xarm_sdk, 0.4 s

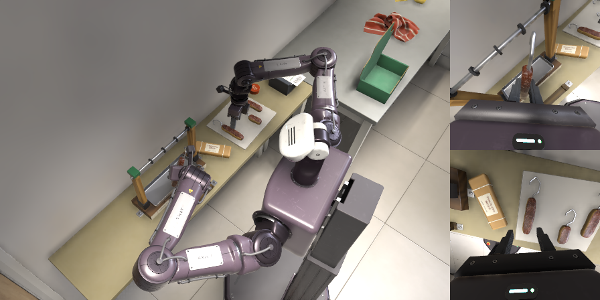R 444 -315 908, 3 8 -100, 13 -99 -8, 49. L 472 55 1013, 60 -36 -71, -75 -57 -34, 16. Base. Camera -26 623 2230, 27 -49 -83, -86 -51 2
right.set_servo_cartesian([444.3, -315.2, 907.8, -175.6, -2.1, 7.6])
right.set_gripper_position(380)
left.set_servo_cartesian([472.0, 55.3, 1013.2, -154.7, -37.8, -68.6])
left.set_gripper_position(123)
base.move(0.0, 0.0, 0.0)

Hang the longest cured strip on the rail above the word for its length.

right.set_servo_cartesian([444.0, -319.0, 871.6, -179.7, 0.2, -4.2])
left.set_servo_cartesian([487.0, 86.3, 1000.9, -160.1, -44.6, -49.5])
left.set_gripper_position(104)
base.move(-0.1, -0.1, 0.0)
